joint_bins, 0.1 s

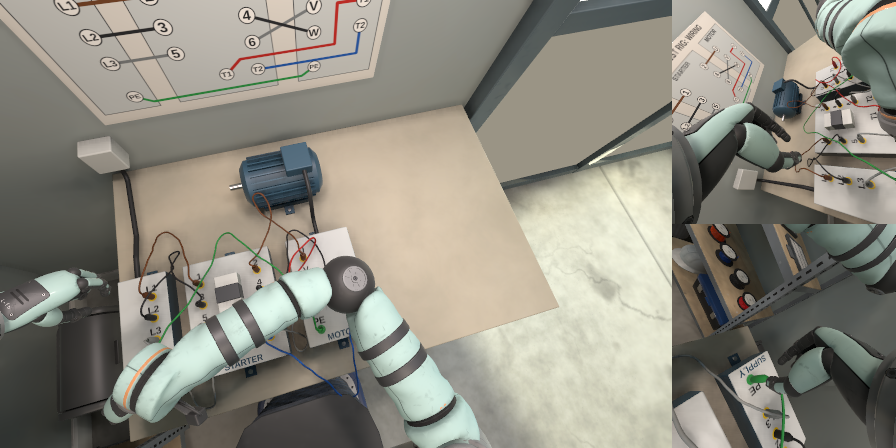R joints 110 11 -61 96 105 -76 19, 328 231 139, 20 5 -98, -31 95 -1, 12, tips 13 22 104, 13 57 106, 6 36 62. L joints 99 85 -40 108 146 -101 36, 461 212 298, 0 0 -100, -62 79 0, 10, tips 13 -23 104, 13 -55 106, 6 -37 62. Torso joints 160. Base. Camera 330 -73 781, 30 -14 -94, -27 -96 6

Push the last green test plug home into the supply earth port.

125 128 131 118 141 125 120 37 128 128 128 128 128 128 128 128 128 128 128 128 128 128 128 128 32 128 128 128 128 128 128 128 128 128 128 128 128 128
